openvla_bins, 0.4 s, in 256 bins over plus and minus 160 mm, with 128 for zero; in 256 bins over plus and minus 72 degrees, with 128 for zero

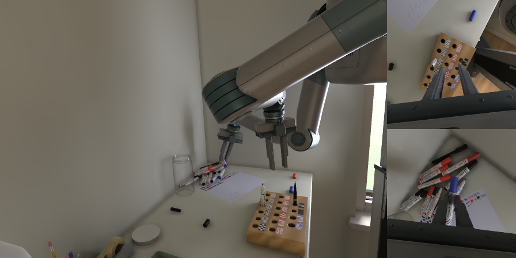R 162 163 1284, -23 90 36, 97 20 13, 18. L 308 130 851, 17 96 23, 98 -18 5, 36. Base. Camera 530, -8 -98 -21

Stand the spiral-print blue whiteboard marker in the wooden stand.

92 100 65 138 73 138 23 43 88 137 132 109 107 71 128 128 128
